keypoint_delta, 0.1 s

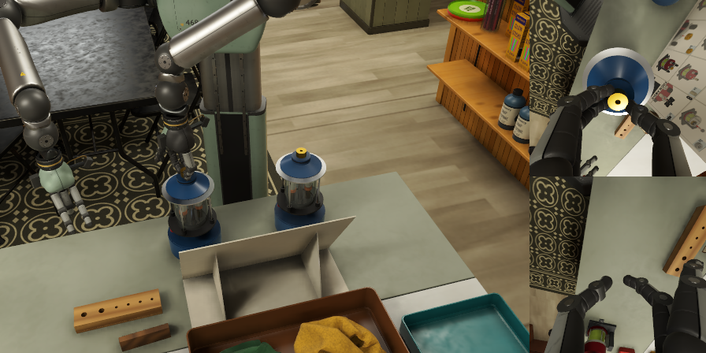R -537 943 1044, 0 100 0, 60 0 -80, 15, tips 0 -17 145, 23 96 135, 0 16 147, -23 103 129. L -230 869 1098, -1 100 0, 63 0 -77, 18, tips 0 18 145, 23 -14 146, 0 -18 147, -23 -89 140. Base. Camera 1146, -1 63 78, 100 2 0

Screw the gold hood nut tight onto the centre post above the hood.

R500500500500500500500500500t500500500i500504496m500501500r500500500 L500500505481501505522501492t500488495i500506498m500513495r500501501 B500500500
